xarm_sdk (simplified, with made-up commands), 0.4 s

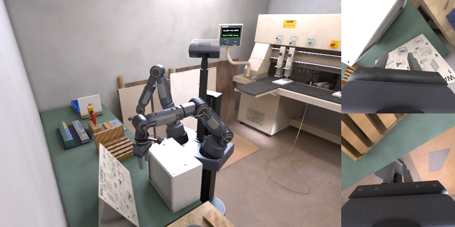R 154 -419 83, 1 0 -100, -70 -71 0, 24. L 568 8 277, -1 0 -100, 96 30 0, 54. Base. Camera 1149 619 946, -72 -55 -43, -60 80 -1
right.set_servo_cartesian([153.6, -419.4, 82.6, -179.9, -0.4, -44.7])
right.set_gripper_position(184)
left.set_servo_cartesian([568.1, 8.4, 276.5, -179.8, -0.2, 107.2])
left.set_gripper_position(417)
base.move(0.0, 0.0, 0.0)

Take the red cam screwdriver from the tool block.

right.set_servo_cartesian([153.8, -417.7, 83.2, -180.0, -0.5, -44.7])
left.set_servo_cartesian([568.1, 10.8, 276.3, -179.7, 0.0, 107.2])
base.move(-14.5, -46.0, -3.5)
